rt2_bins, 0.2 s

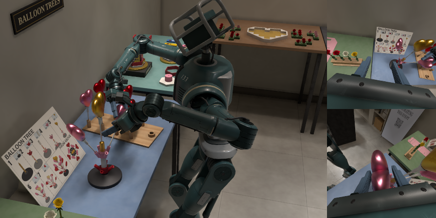R 403 56 305, -20 78 -59, 69 54 48, 57. L 401 426 483, 72 -32 -62, -40 -91 0, 57. Base. Camera 239 1537 1217, -2 -86 -51, -100 1 1

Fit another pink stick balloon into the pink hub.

0 129 126 130 128 128 128 123 128 128 128 128 128 128 122 128 128 128
